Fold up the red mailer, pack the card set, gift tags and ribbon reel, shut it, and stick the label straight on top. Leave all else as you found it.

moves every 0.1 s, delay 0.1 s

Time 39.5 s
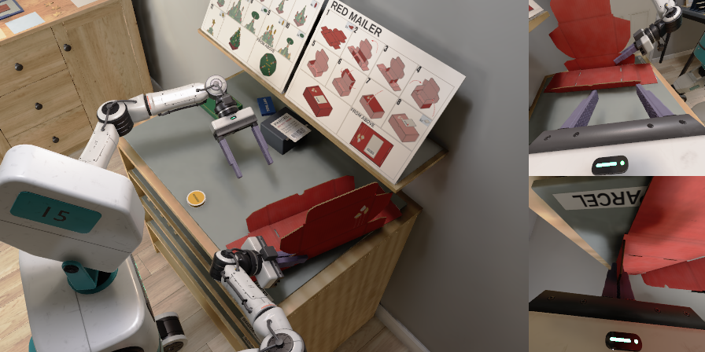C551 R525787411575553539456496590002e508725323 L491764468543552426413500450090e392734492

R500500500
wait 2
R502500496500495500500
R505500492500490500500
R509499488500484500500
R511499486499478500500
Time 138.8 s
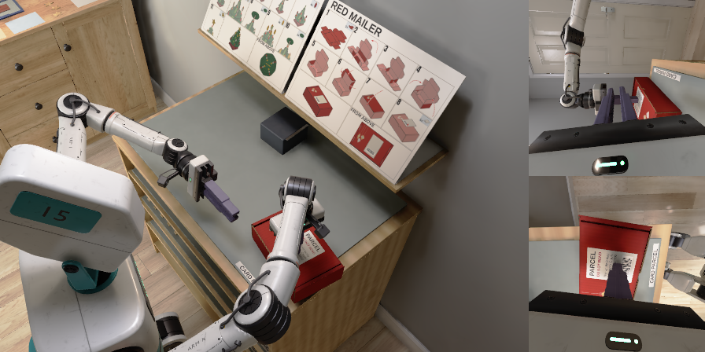C551 R518777409501600501413501451000e497706336 L479752420565508424483598496014e366727491

R499502500
R497496499
R493490497
R488492493
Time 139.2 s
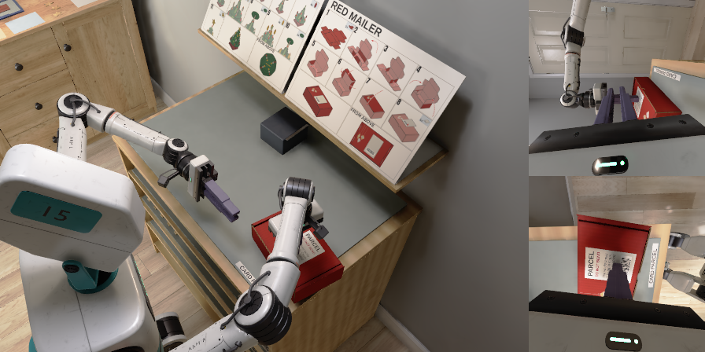C551 R517776409501600501413501451000e497706336 L479752420565508424483598496014e366727491

R484501490
R489508493
R497511498
R500509500
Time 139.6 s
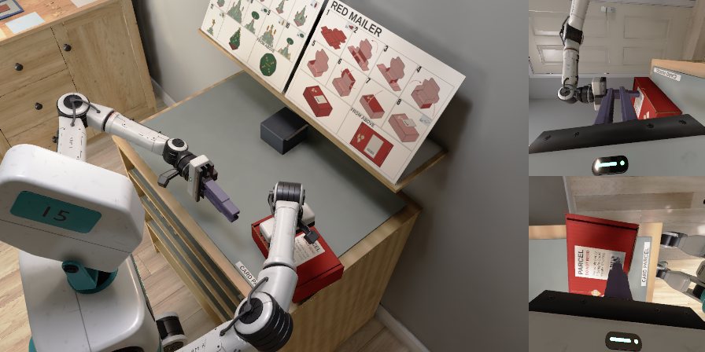C551 R512777406501600501413501451000e498703331 L479751420565508424483598496014e366727491

hold
hold
R500497500499500501540 L500501500500500500526
R501488500500500501500
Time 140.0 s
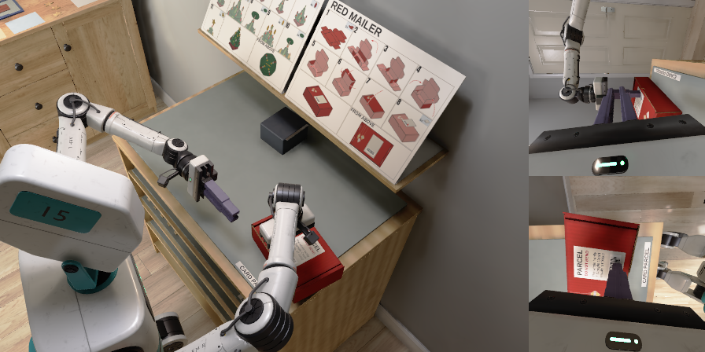C551 R512778406501600501413501451000e498704331 L479752420565508424483598496014e366727491

R504477497504500499500
R509471490508500498500e500484473 L500499500
R516472482514500496500
R522474476520500495500
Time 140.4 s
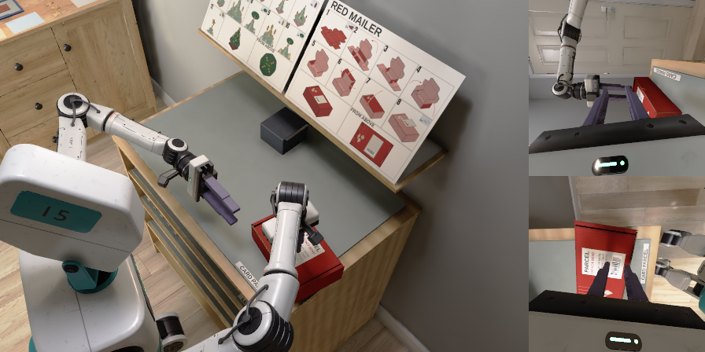C551 R515768403503600509413507452040e498700326 L479752420565508424483598496040e366727491

R525474472523500494500
R525474472522500494500
R520478478518500495500
R515485484513500497500
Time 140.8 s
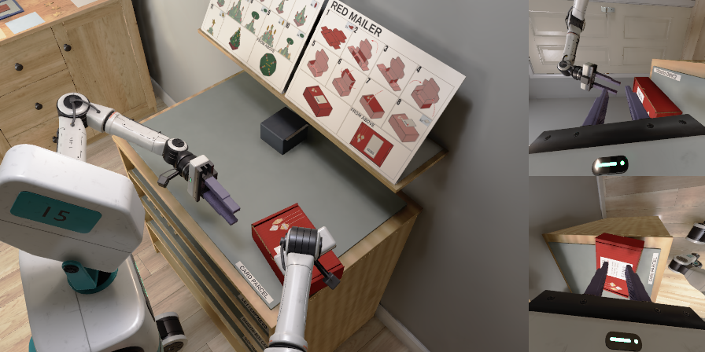C551 R525756391512590541414530458040e499701294 L479751420565508424483598496040e366727491

R508493491506500498500
R502498497
hold
hold
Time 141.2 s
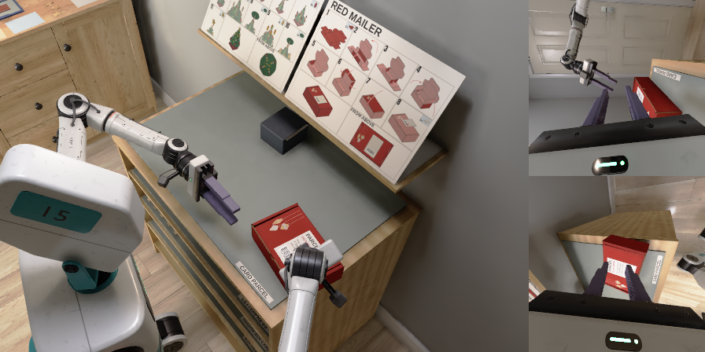C551 R528753388514586548415536461040e498704283 L479752420565508424483598496040e366727491

hold
hold
hold
hold
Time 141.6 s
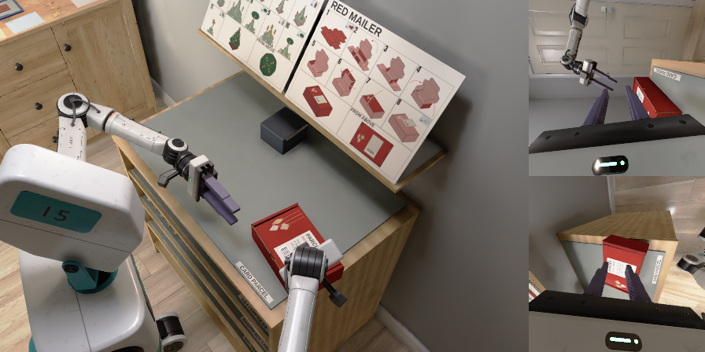C551 R528753388514586548415536461040e498704283 L479752420565508424483598496040e366727491

hold
hold
hold
hold
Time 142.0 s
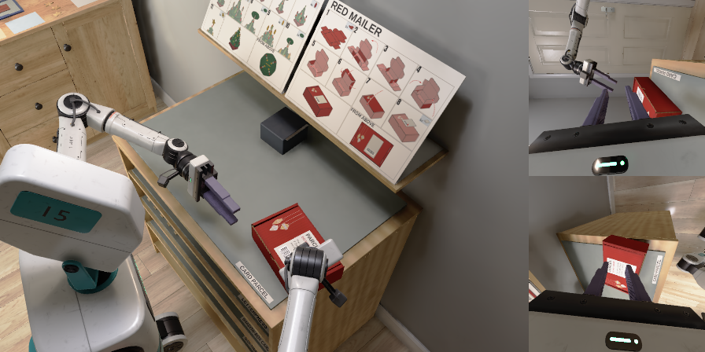C551 R528753388514587548415536461040e498704283 L479752420565508424483598496040e366727491

done
